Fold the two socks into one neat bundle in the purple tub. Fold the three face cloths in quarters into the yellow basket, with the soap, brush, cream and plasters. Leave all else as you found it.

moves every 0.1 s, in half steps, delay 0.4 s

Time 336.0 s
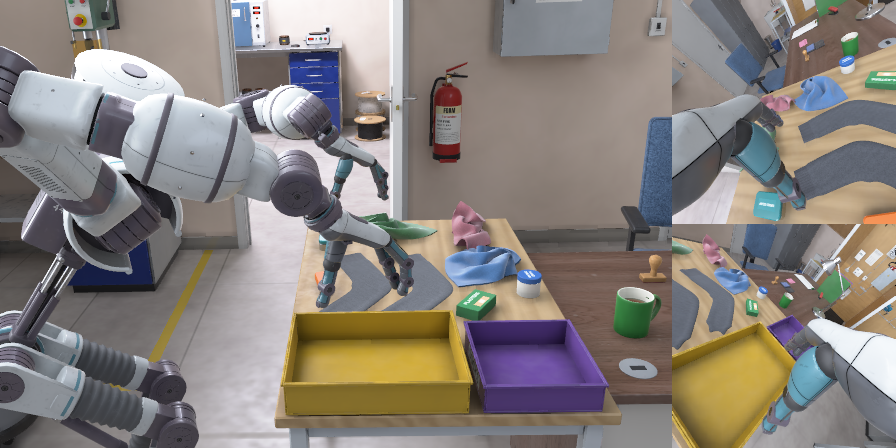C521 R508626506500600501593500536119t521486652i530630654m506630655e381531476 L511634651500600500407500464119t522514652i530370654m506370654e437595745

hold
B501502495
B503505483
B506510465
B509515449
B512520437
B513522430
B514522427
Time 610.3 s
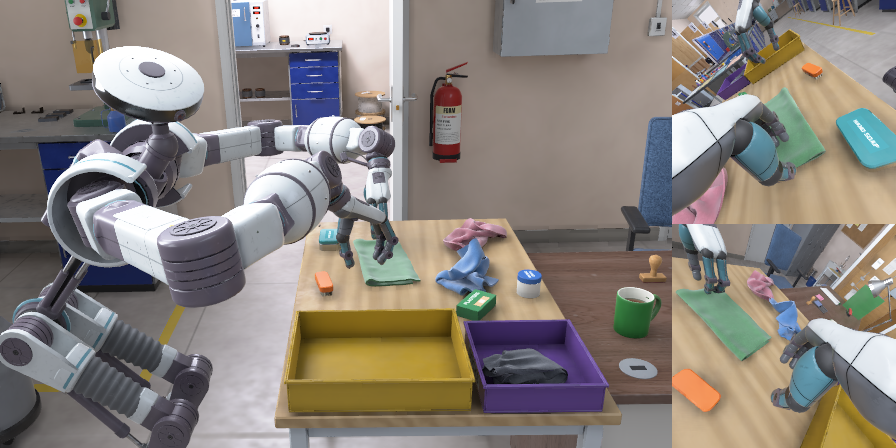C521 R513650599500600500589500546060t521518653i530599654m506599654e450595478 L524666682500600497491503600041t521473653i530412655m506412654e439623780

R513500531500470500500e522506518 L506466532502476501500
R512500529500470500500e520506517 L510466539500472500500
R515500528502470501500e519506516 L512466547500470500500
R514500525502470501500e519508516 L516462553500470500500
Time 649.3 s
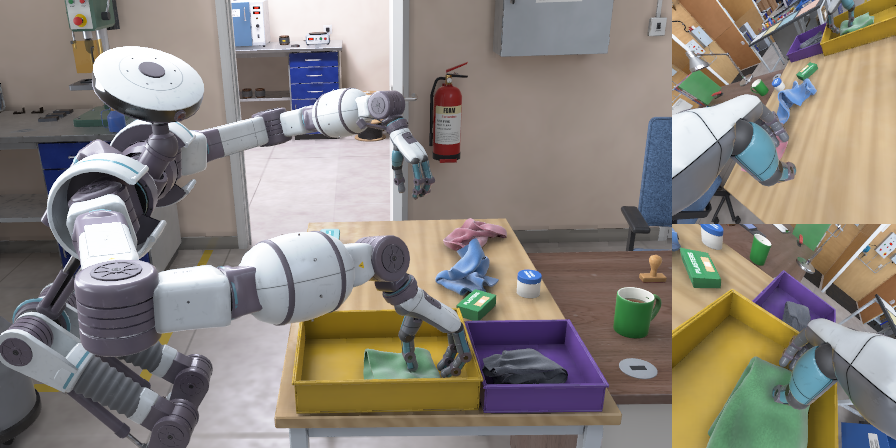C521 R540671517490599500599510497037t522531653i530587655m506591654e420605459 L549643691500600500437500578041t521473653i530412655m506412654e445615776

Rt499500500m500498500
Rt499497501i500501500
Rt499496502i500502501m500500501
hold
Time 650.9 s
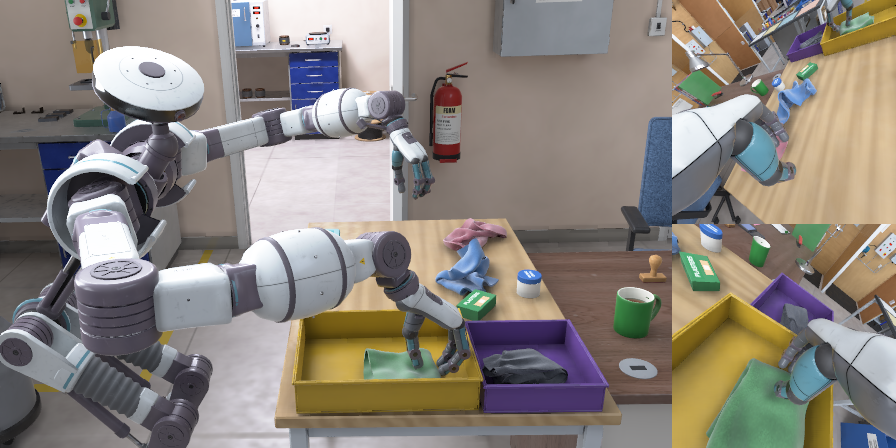C521 R541669517489599500599511497030t521534653i530584654m506584654e420604460 L549643691500600500437500578041t521473653i530412655m506412654e445615776

hold
R500496500
R500490500501500498500
R500486500
R500486500499500497500
R500488500499500497500
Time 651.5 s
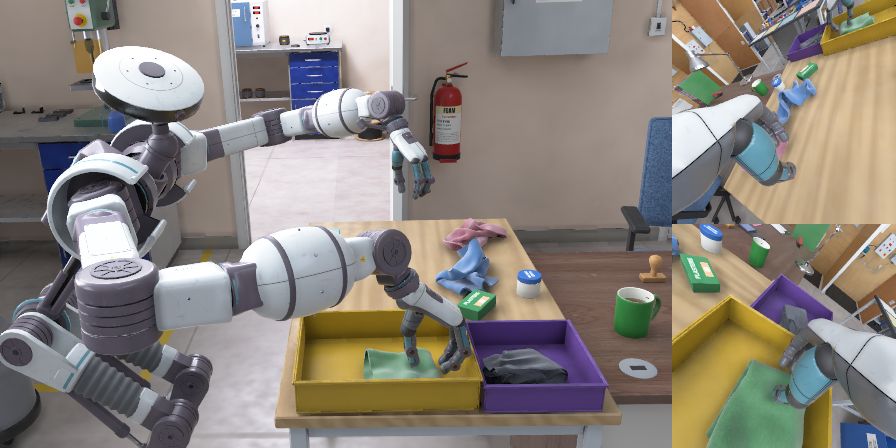C521 R541668517489599500599511497036t521530653i530586654m506586654e420604460 L549643691500600500437500578041t521473653i530412655m506412654e445615776

R500488500
R498488499501500498500
R498488499
R498488499499500497500
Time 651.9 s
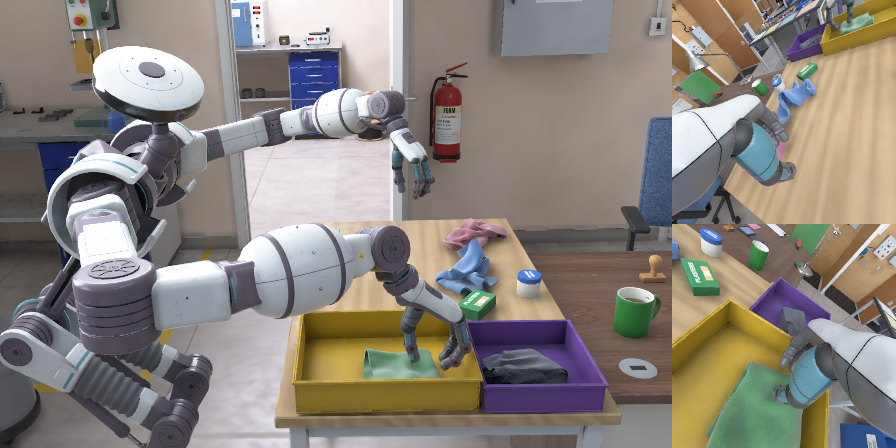C521 R541665517491600500600509497036t521530653i530586654m506586654e419604459 L549643691500600500437500578041t521473653i530412655m506412654e445615776

R500488500499500497500
R500488500
R500488500501500498500
R498488499502498496500
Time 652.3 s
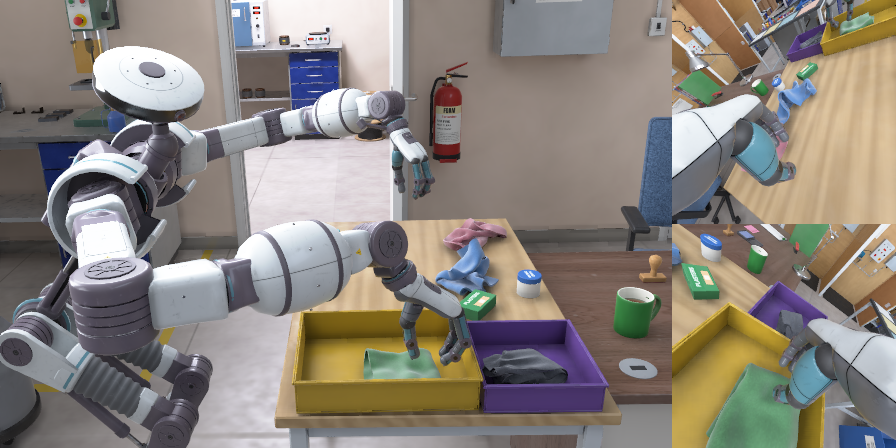C521 R541663517492600500600508497036t521530653i530586654m506586654e418604459 L549643691500600500437500578041t521473653i530412655m506412654e445615776

R498488499
R498488499499500497500
R499486502499500497500
R499488502
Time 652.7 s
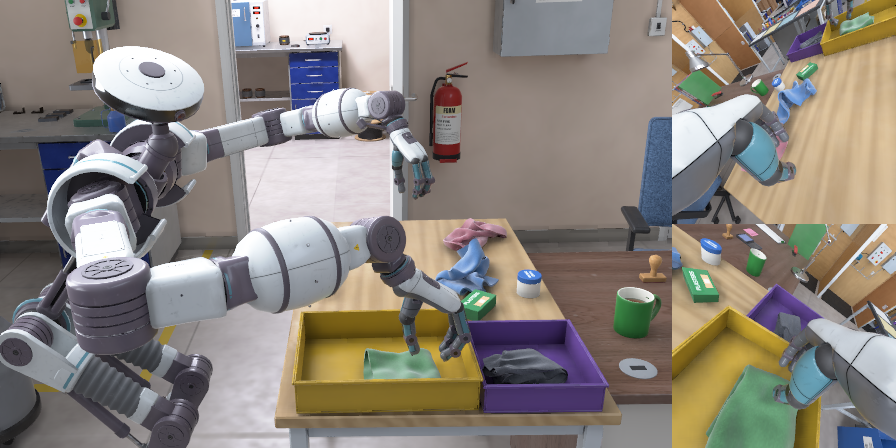C521 R541661517494600500600506498036t521530653i530586654m506586654e417604459 L549643691500600500437500578041t521473653i530412655m506412654e445615776

R499488502501500498500
R499488502
R499488502499500497500
R499488502
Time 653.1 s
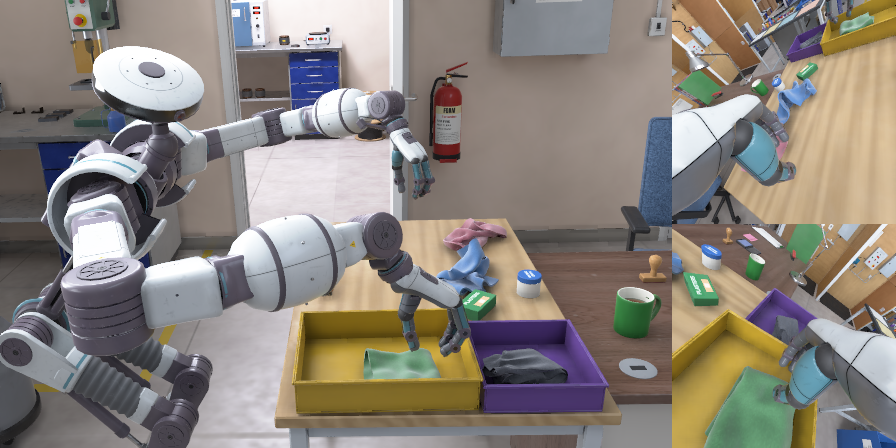C521 R540658517496600500600504498036t521530653i530586654m506586654e416603458 L549643691500600500437500578041t521473653i530412655m506412654e445615776

R499488502499500497500
R499488502e496494498
R497488501501500498500e496492498
R496488503501500498500
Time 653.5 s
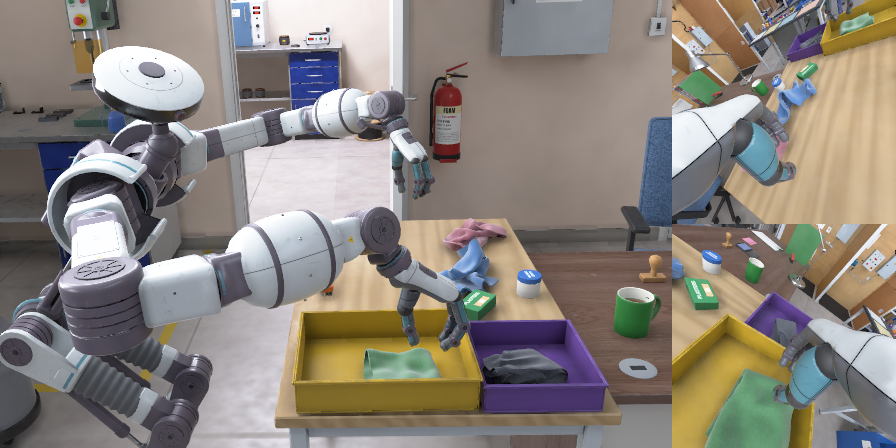C521 R540656518498600500600502498036t521530653i530586654m506586654e416603458 L549643691500600500437500578041t521473653i530412655m506412654e445615776

R496490503
R497490505499500497500
R498488504
R498488504
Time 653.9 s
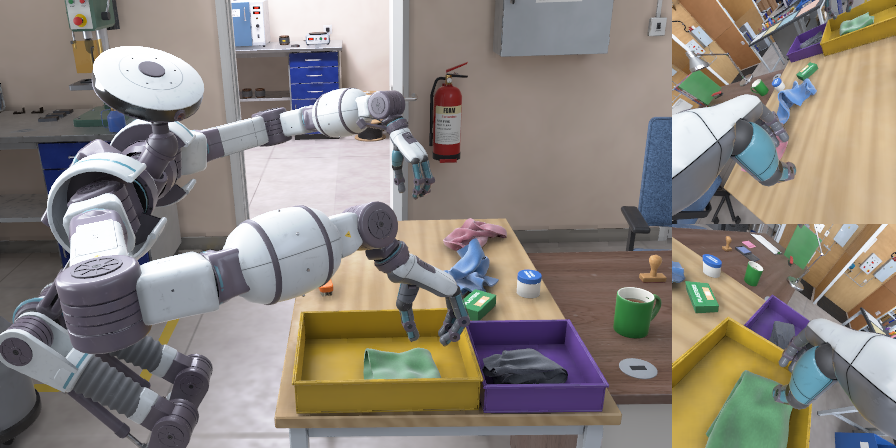C521 R540653518499600500600501498036t521530653i530586654m506586654e415602458 L549643691500600500437500578041t521473653i530412655m506412654e445614776

R498488504501500498500
R497490505
R497490505
R497490505499500497500
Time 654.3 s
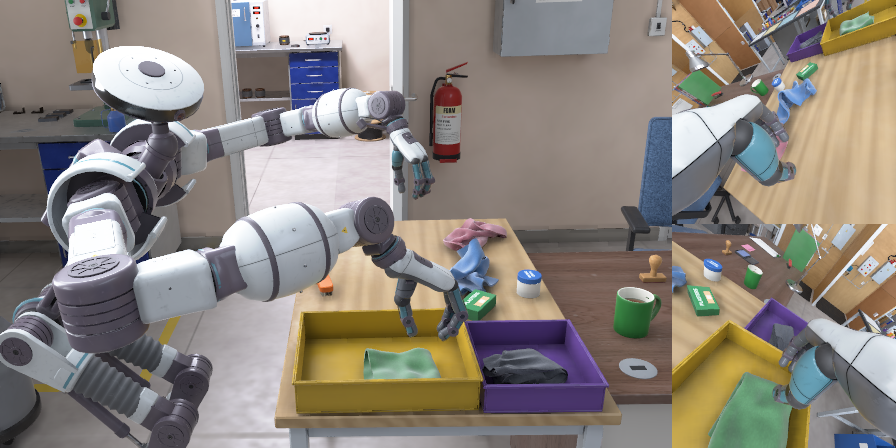C521 R539651519500600500600500498036t521530653i530586654m506586654e415602458 L549643691500600500437500578041t521473653i530412655m506412654e445614776

R497490505
R495490504
R496490507501500498500
R496490507
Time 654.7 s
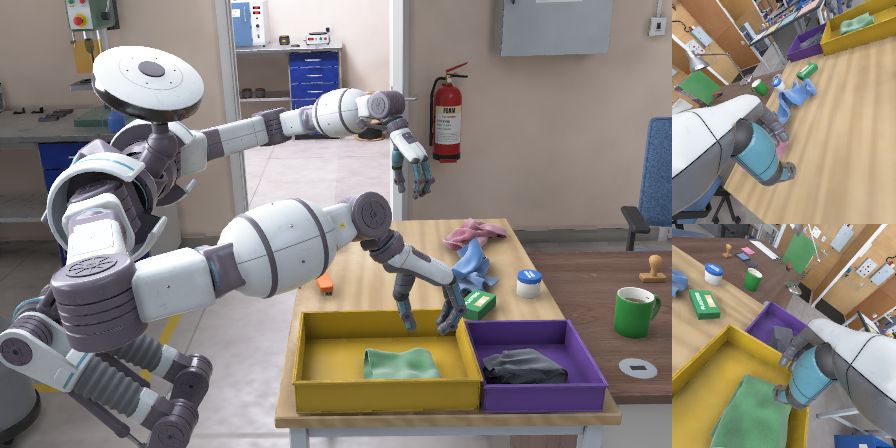C521 R539649520501600500600499498036t521530653i530586654m506586654e414602458 L549643691500600500437500578041t521473653i530412655m506412654e445614776

R496490507
R496490507501500498500
R496492507
R495492504499500497500
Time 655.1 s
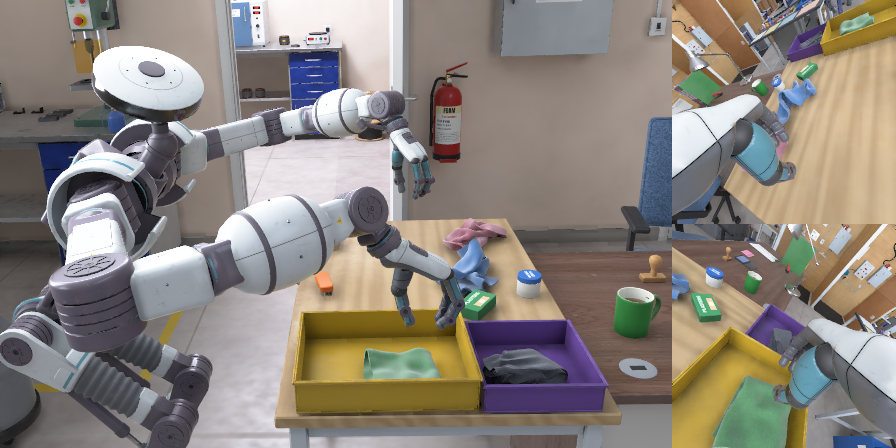C521 R538647521503600500600497498036t521530653i530586654m506586654e414601457 L549643691500600500437500578041t521473653i530412655m506412654e445614776

R496490507
R496490507
R495490509
R496490507501500498500
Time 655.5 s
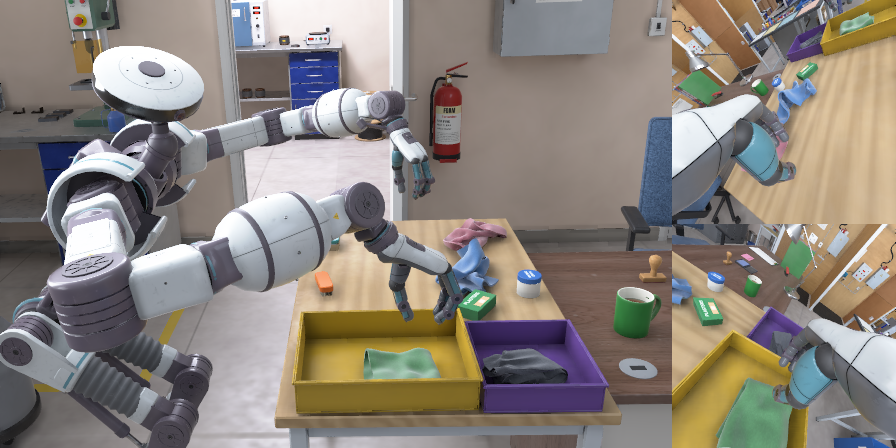C521 R538645523504600500600496498036t521530653i530586654m506586654e413601457 L549643691500600500437500578041t521473653i530412655m506412654e445614776

R496490507
R496492507499500497500
R496492507
R496492507
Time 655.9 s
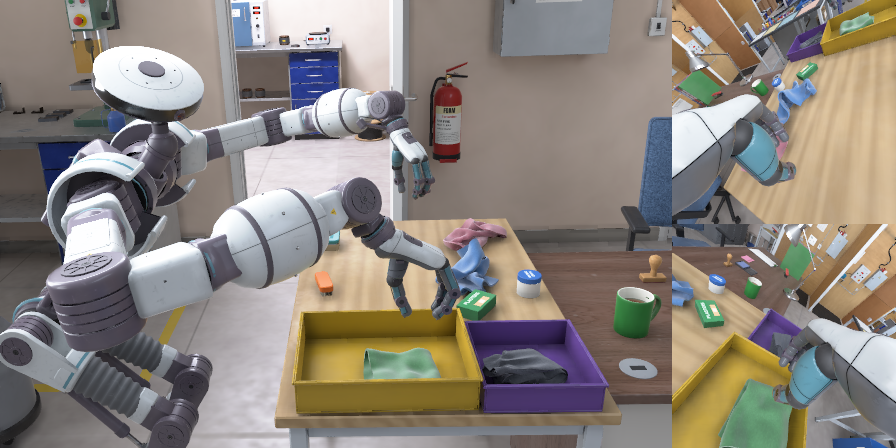C521 R537643524505600500600495498036t521530653i530586654m506586654e413601457 L549643691500600500437500578041t521473653i530412655m506412654e445614776

R495490509501500498500
R495492509
R495492509
R496492507
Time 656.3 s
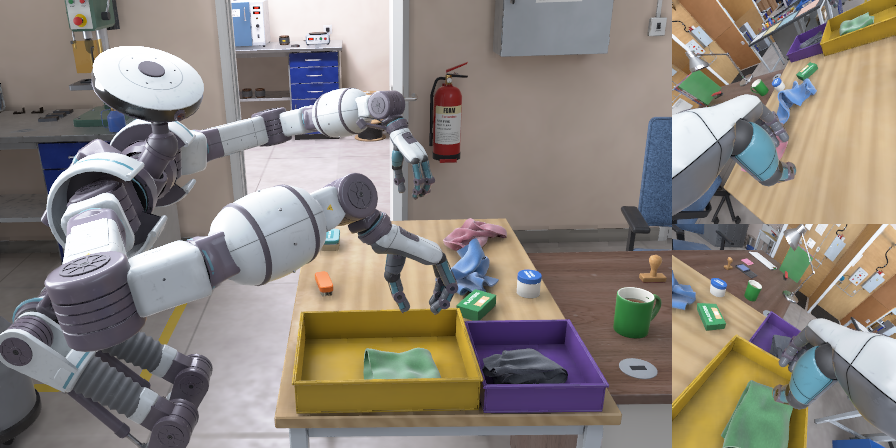C521 R536641525507600500600493498036t521530653i530586654m506586654e413601457 L549643691500600500437500578041t521473653i530412655m506412654e445614776

R496492507499500497500
R495492509
R496494507
hold
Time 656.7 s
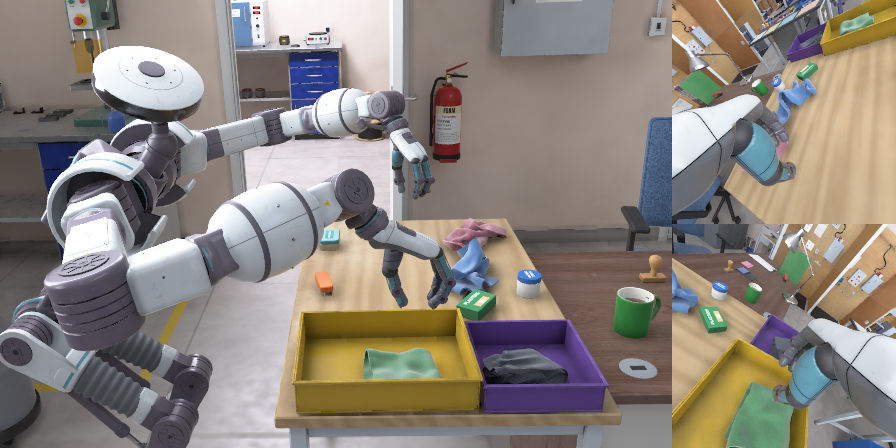C521 R535639527507600500600493498036t521530653i530586654m506586654e413600457 L549643691500600500437500578041t521473653i530412655m506412654e445614776

hold
R499500502 L502500501
R497500510501498498500t500497500i500503500m500503500e499492502 L507502504500502500500
R496498521501496498500 L514502507
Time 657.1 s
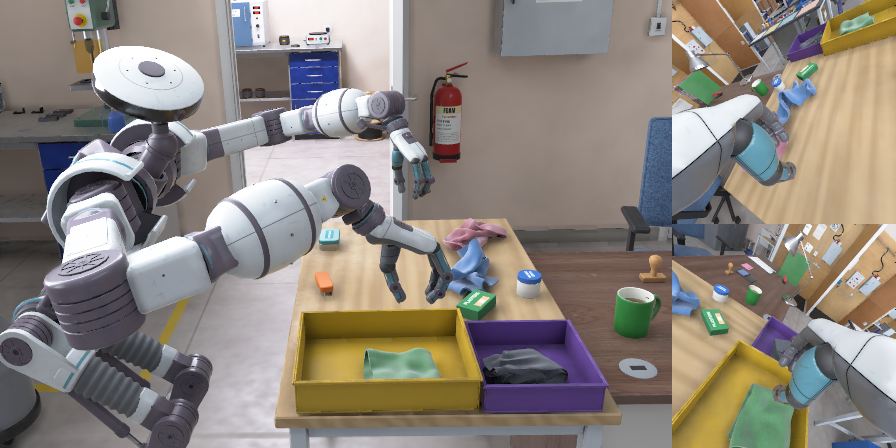C521 R535638529509600499600491498036t521530653i530586654m506586654e413600457 L549643691500600500437500578041t521473653i530412655m506412654e445614776

R493496535501494498500i500503500 L523506512498502499500
R493496546501494498500 L530506515498502499500
R491496554500492496500 L537508521498502499500
R488494559500490496500 L541508521498504499500e518502487
